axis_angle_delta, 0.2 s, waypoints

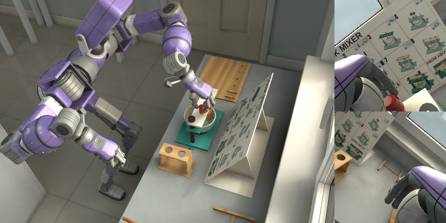R 405 -428 253, 0 0 -100, 100 9 0, 40, tips 15 19 124, 23 74 125, 6 74 125, -10 40 66. L 599 -51 199, 2 0 -100, -100 0 -2, 24, tips 14 -26 124, 24 -64 126, 5 -65 126, -10 -43 56. Base. Camera 930 -969 1287, -31 59 -75, 92 38 -8

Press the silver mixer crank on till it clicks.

right gripper: 4.0; thumb: 0.0 0.0 -0.1; index: 0.0 0.0 0.0; middle: 0.0 0.0 0.0; ring: 0.0 0.0 0.0
left gripper: 3.2; thumb: 0.1 0.2 0.0; index: 0.0 -0.5 0.0; middle: 0.1 -0.4 0.0; ring: 0.0 0.1 0.5
base: 0.0 0.0 0.0
